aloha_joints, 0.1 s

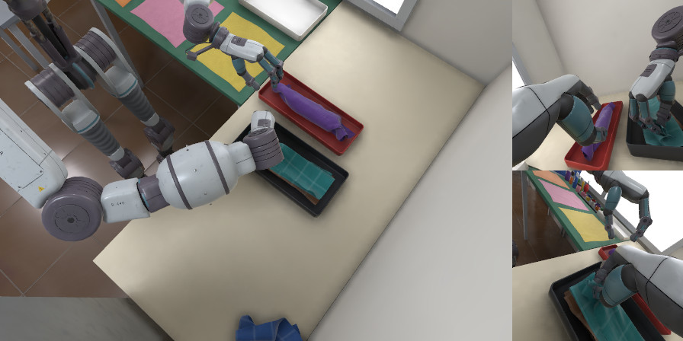R joints 53 11 -70 81 82 -72 -64, 499 206 48, -3 3 -100, -52 85 4, 0, tips 23 52 150, 30 72 153, 6 73 153. L joints -26 55 -17 136 -43 -59 104, 418 329 134, 59 0 -81, -73 -41 -54, 44, tips 22 -26 153, 30 -90 155, 6 -91 154. Torso joints 569. Base. Camera 784 -165 1047, -21 27 -94, 78 63 0
[-0.452, 0.956, -0.300, 2.372, -0.751, -1.038, 1.818, 0.37, 0.022, -0.026, 0.153, 0.030, -0.090, 0.155, 0.006, -0.091, 0.154, 0.926, 0.189, -1.229, 1.420, 1.424, -1.261, -1.118, 0.00, 0.023, 0.052, 0.150, 0.030, 0.072, 0.153, 0.006, 0.073, 0.153, 0.569, 0.000, 0.000, 0.000]

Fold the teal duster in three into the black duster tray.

[-0.452, 0.956, -0.300, 2.372, -0.751, -1.038, 1.818, 0.37, 0.022, -0.026, 0.153, 0.030, -0.090, 0.155, 0.006, -0.091, 0.154, 0.926, 0.185, -1.229, 1.419, 1.423, -1.260, -1.117, 0.00, 0.023, 0.059, 0.147, 0.029, 0.065, 0.151, 0.006, 0.070, 0.152, 0.569, 0.000, 0.000, 0.000]
